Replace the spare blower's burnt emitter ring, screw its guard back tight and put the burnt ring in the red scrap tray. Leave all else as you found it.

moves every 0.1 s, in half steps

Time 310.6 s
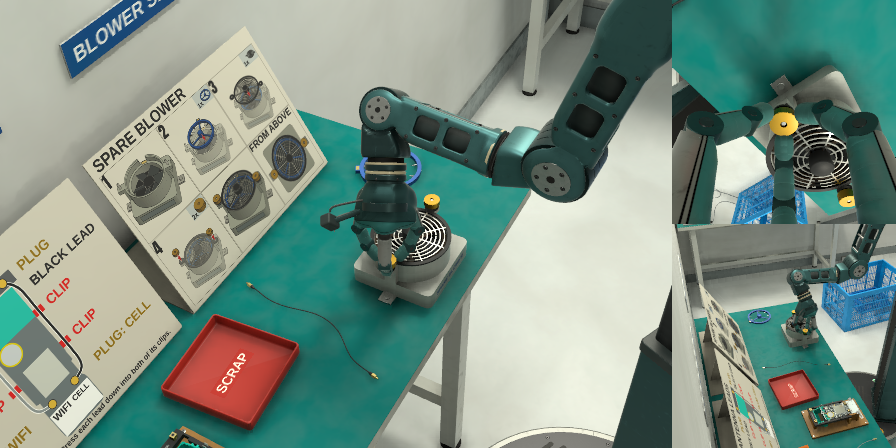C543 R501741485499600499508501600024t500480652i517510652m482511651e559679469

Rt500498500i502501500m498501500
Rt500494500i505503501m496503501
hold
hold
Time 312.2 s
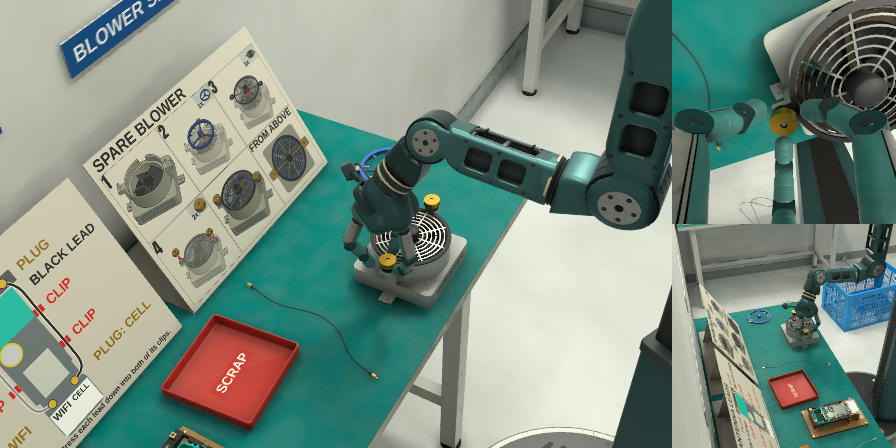C543 R501741485500600500600500505036t500474652i522513652m478513652e578681458

R498500498502564502500
R500500498500540500500
R500500500500518500500
R500500500
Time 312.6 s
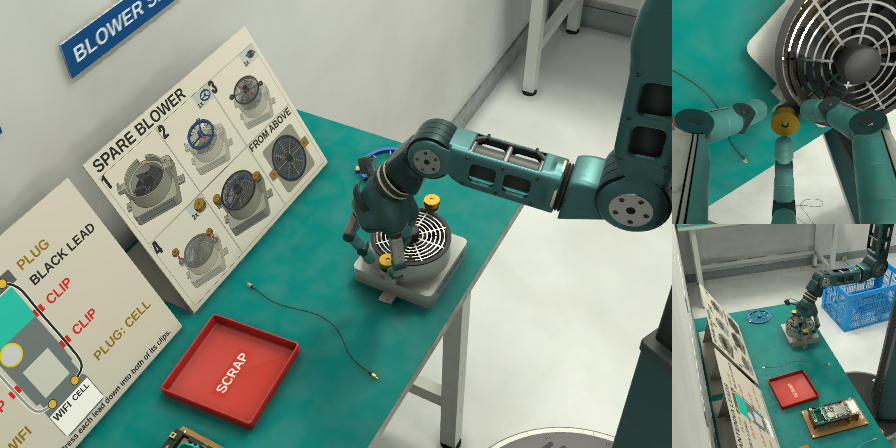C543 R501741485500600501598501479036t500474652i522513652m478513652e580681457

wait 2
Rt500504500i496498500m504498500
hold
Rt500504500i496497500m504498500
Rt500504500i496497500m504498500
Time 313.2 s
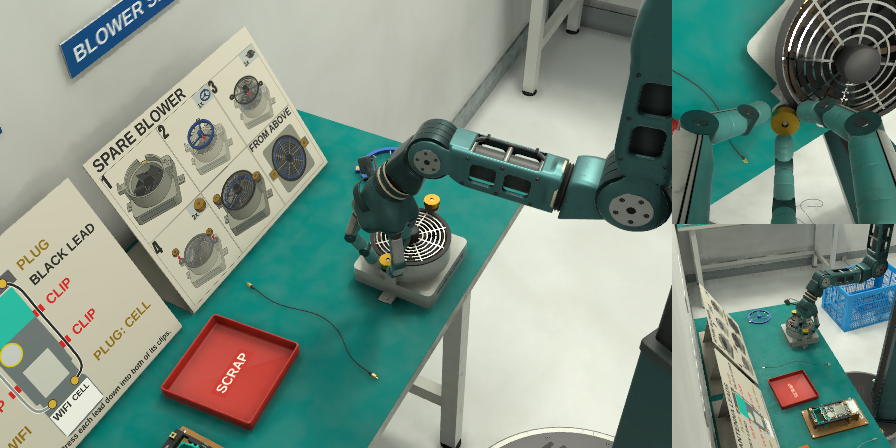C543 R501741485500600501598501480028t500478652i519511652m481511652e580681457

Rt500504500i496497500m504498500
Rt500504500i499500500m504498500
Rt500504501m499500500
Rt500502499i495497498m504498498
Rt500506497i488493495m510494495
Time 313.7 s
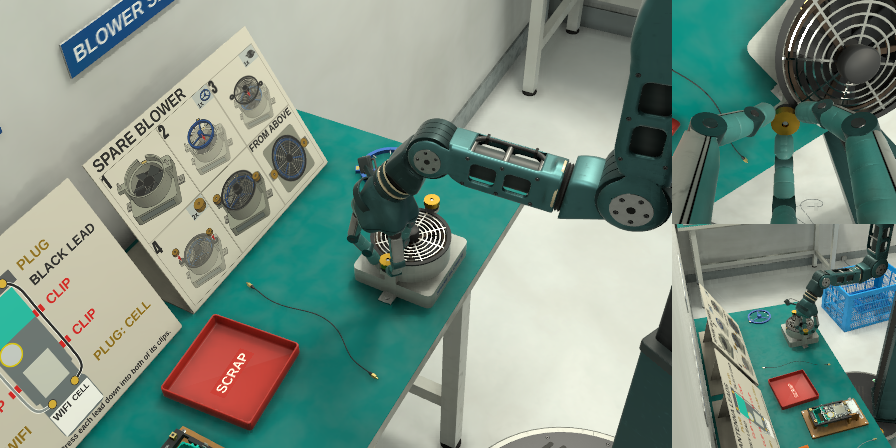C543 R501740485499600501598501480023t500482653i518510653m482510653e580681457

Rt500510494i483491491m516491492
R500500500500492500500
R500500500500480500500
R500500500500464500500
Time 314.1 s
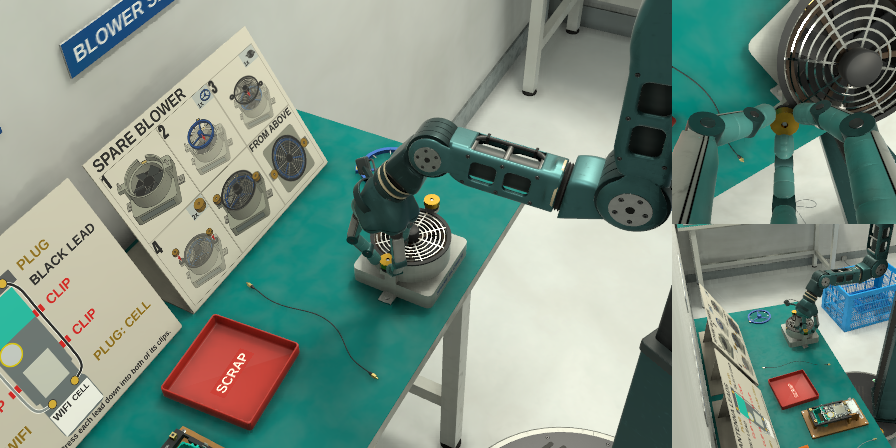C543 R501741485500600501599500486020t500482652i516509652m484509652e580681457

R500500500500448500500m515492492
R500498500500438500500t500510495i484491492
R500498500500434500500m516491491
R500498500498434500500t500511495i484491491
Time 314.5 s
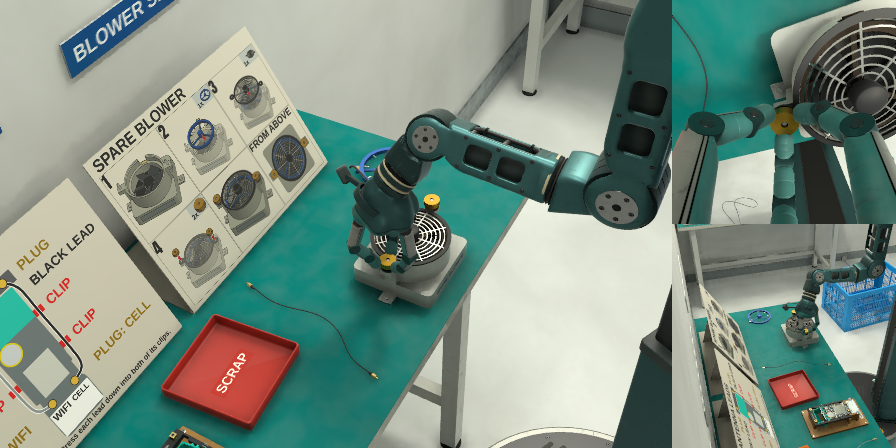C543 R501741485500600501596500529020t500482652i516509652m484509652e577681458

R500498500498434500500i483491491
R500498500500434500500
R500498500500434500500
R500498500500434500500
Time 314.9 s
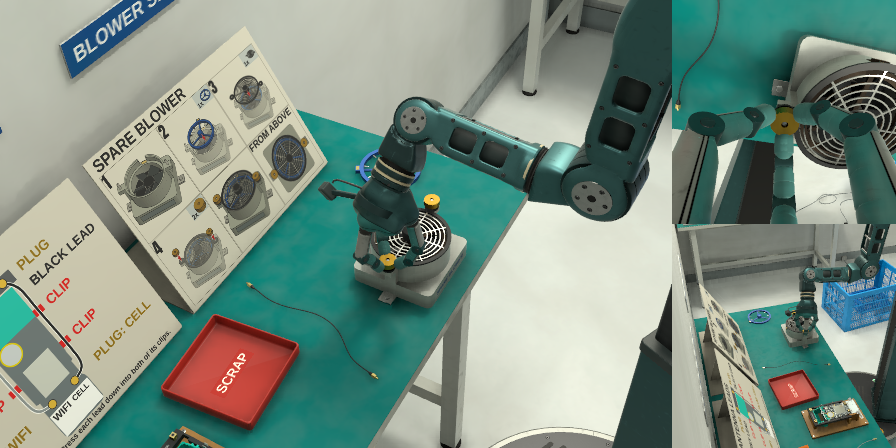C543 R501741485499600500571500570020t500482652i516509652m484509652e570681462

R500498502500436500500
R500498502500436500500
R498498502500434498500
R498496502500442498500
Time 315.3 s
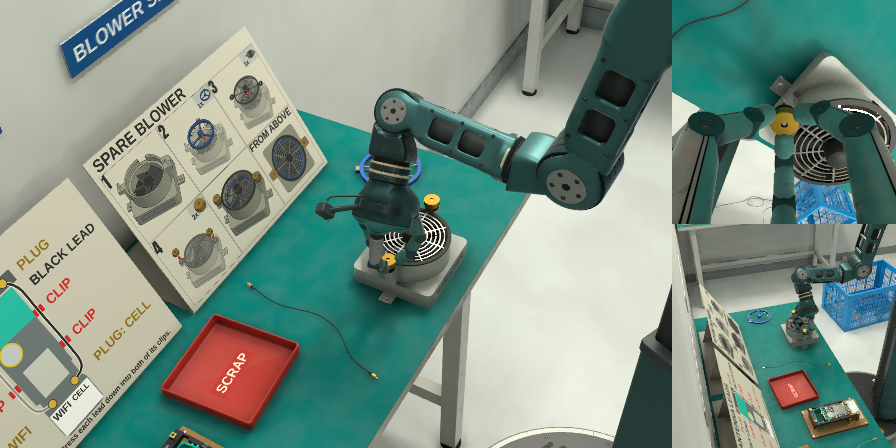C543 R502741485499600500530500595020t500482652i516509652m484509652e563680467

R498496502500456500500
R498498502500472500500
R498498502500488500500
hold
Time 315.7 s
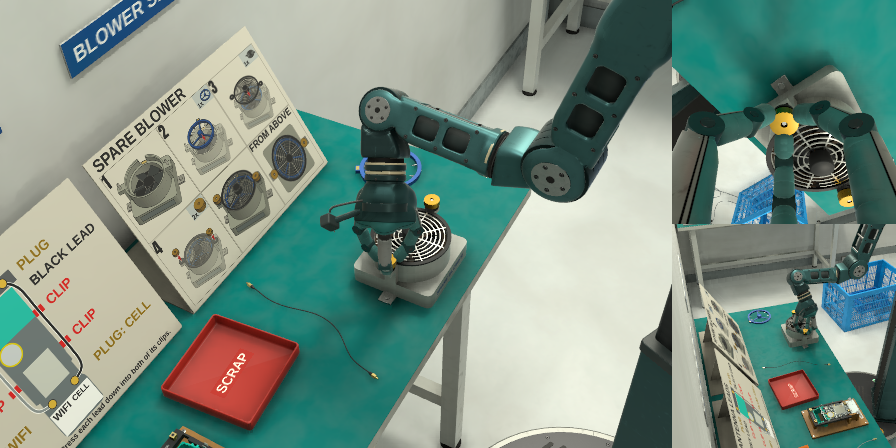C543 R501741485500600499507501600020t500482652i516509652m484509652e559679469

R498496500500500500500
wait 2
Rt500509496i488493494m512493494
Rt500503499i496498498m504498498
R500498502t500499500i501500500m499500500
Rt500499500i501501500
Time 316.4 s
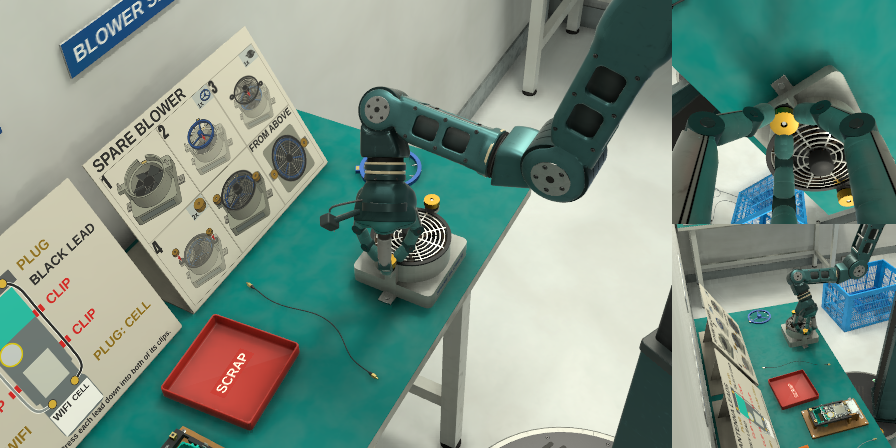C543 R501740485500600499507501600022t500481652i516510653m482510653e559679469

Rt500499500i501501500m499501500
R500500500t500498500i502501500m498501500
Rt500495500i506503500m495503500
Rt500494500
